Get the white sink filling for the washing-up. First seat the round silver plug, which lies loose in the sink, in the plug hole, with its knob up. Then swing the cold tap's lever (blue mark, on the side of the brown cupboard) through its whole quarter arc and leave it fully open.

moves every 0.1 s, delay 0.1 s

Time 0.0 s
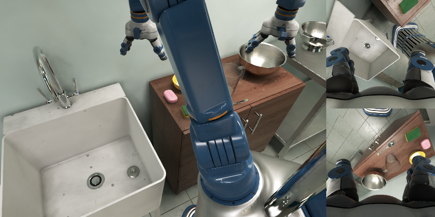C547 R595604413500600500406500533115t500428616i515570617m485570617e625539342 L484604411500600500594500467115t500572616i515429617m485429617e504528340

hold
R500503500 L500503500
R500509500e500509500 L500509500e500509500
R500517500e500518500 L500517500e500518499
R500519499e500522499 L500519499e500522499
R500515500e500518499 L500515500e500518499
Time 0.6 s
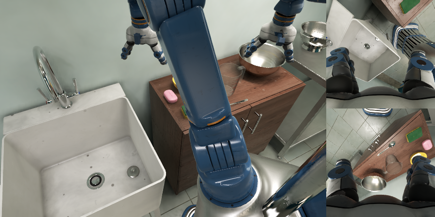C547 R595609413500600500406500533115t500428616i515570617m485570617e625543343 L485609411500600500594500467115t500572616i515429617m485429617e504532340

R500508499e500510500 L500508500e500510500
hold
hold
hold
hold
L495509496500496500500t500497500i500504500m500504500
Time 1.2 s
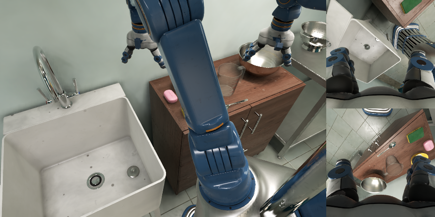C547 R595612413500600500406500533115t500428616i515570617m485570617e625548342 L484612411500600500594500467115t500572616i515429617m485429617e504537340

L490520491500491500500t500491500i500510500m500510500
R499500500 L486529487500487500500t500488500i500512500m500512500
L482535485500484500500t500489499i500511499m500511499
L481538484500482500500t500489499i500511499m500511499
L480539484500482500500t500489500i500511500m500511500
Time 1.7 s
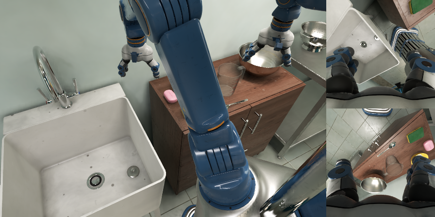C547 R595613413500600500406500533115t500428616i515570617m485570617e625548343 L479624407500600500599500485097t500561616i515441618m485441618e503537341

L480539484500482500500t500488500i500512500m500512500
L481539484500482500500t500488500i500512500m500512500
L481538483500482500500t500488500i500512500m500512500
L481538483501482501500t500488500i500512500m500512500
L480538484501482501500t500488500i500512500m500512500
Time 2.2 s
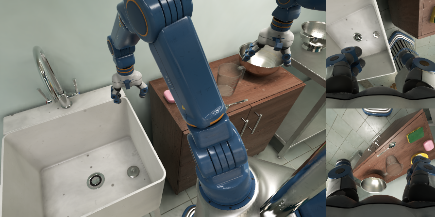C547 R595613413500600500406500533115t500428616i515570617m485570617e625548342 L468646398501600499598499520066t500545616i515457617m485457617e499541348

L481538484500482500500t500488500i500512500m500512500
L481539484500482500500t500497499i500503499m500503499
L482539484500482500500t500489497i500509498m500509498
L485539485500483500500t500496500i500504500m500504500
L487539487500483501500t500493498i500506499m500506499
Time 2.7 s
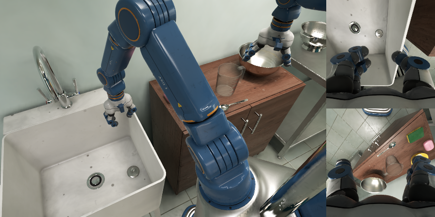C547 R595613413500600500406500533115t500428616i515570617m485570617e625548342 L458668389500600500585500552041t500533615i515469617m485469617e492551359

L489540488500482501500t500501501i500500501m500500501
L491540489501482500500t500497499i500503499m500503499
L493541489501483500500t500490496i500508497m500508497
L495543490500484500500t500499500i500501500m500501500
L498547491500486500500t500503502i500498501m500498501
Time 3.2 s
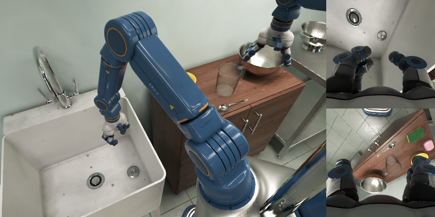C547 R595613413500600500406500533115t500428616i515570617m485570617e625548342 L452690382500600500564500577029t500526614i515474616m485474616e482566366

L501550492500487501500
L504551493500488501500
L507551494500488500500
L510551495501488500500
L512551497501488500500
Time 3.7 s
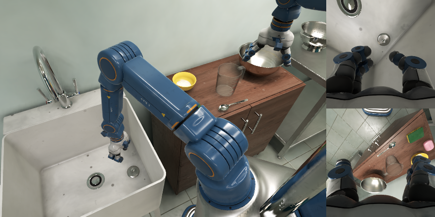C547 R595613413500600500406500533115t500428616i515570617m485570617e625548342 L453718378500600499542501591033t500528616i515473617m485473617e472589371

L512548497500489500500
L512543498500490500500
L510533499500492501500
L507521499500495501500
L503510499
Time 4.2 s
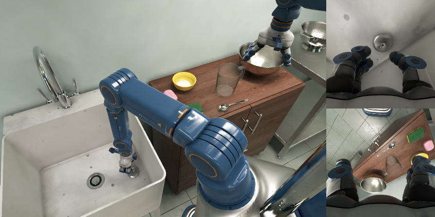C547 R595613413500600500406500533115t500428616i515570617m485570617e625548342 L459742377500600499523501597033t500529616i515473617m485473617e469611372

L501503500501499500500
hold
hold
hold
hold
L503508500
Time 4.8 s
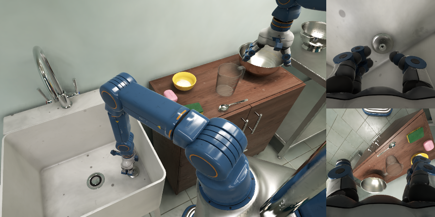C547 R595613413500600500406500533115t500428616i515570617m485570617e625548343 L460745377500600500521500598033t500529616i515473617m485473617e468614371

L507516501
L507519501
L504519501
L502517500
L501514499
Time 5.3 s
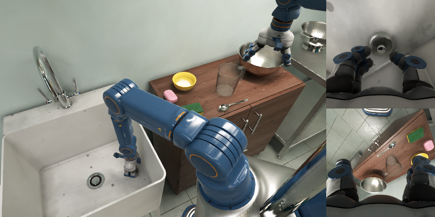C547 R595613413500600500406500533115t500428616i515570617m485570617e625548343 L463753377500600500521500598033t500529616i515473617m485473617e469622371

L500508499
hold
hold
hold
Lt500494500i500505500m500505500
Lt500488500i500510500m500510500
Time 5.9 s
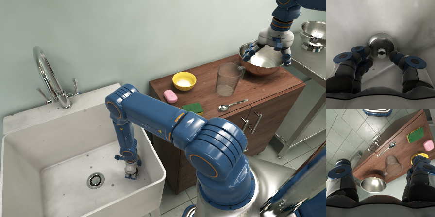C547 R595613413500600500406500533115t500428616i515570617m485570617e625548343 L463757377500600500521500598033t500529616i515473617m485473617e470626371

Lt500488500i500511500m500511500
Lt500494500i500511500m500511500
Lt500501500i500505500m500505500
Lt500499499i500501499
Lt500495498i500502498m500501499
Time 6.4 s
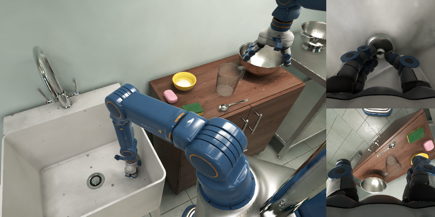C547 R595613413500600500406500533115t500428616i515570617m485570617e625548343 L463757377500600500521500598015t500520617i515482618m485484618e470626371

Lt500491497i500503498m500502498
Lt500491496i499505497m500503497
Lt500494497
Li498507497m500502499
hold
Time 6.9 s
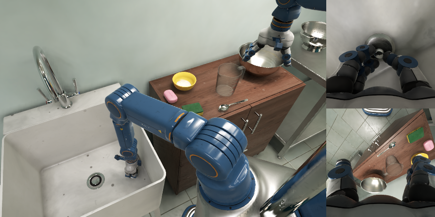C547 R595613413500600500406500533115t500428616i515570617m485570617e625548343 L463757377500600500521500598009t500515615i517481618m485487615e470626371

hold
L496489499i497508497
L490479498
L478476495
L466480491
L455488489
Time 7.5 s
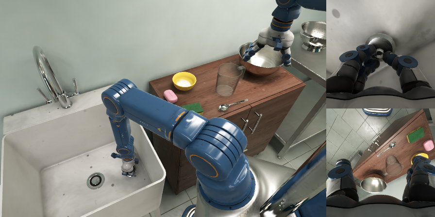C547 R595613413500600500406500533115t500428616i515570617m485570617e625548343 L458750376500600500521500598008t500515615i517481618m485487615e468619370

L449496487e490505485
L447499487e489514483
L447500486
L450504487i496508496
L456508489
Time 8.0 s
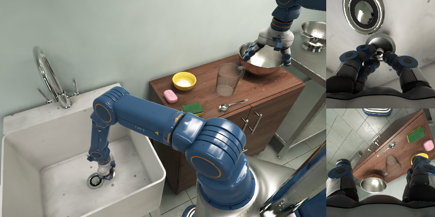C547 R595613413500600500406500533115t500428616i515570617m485570617e625548343 L431747369500600500521500598008t500515615i517481618m485488615e463622362

L468510492
L479509496
L490505498
hold
L500500500
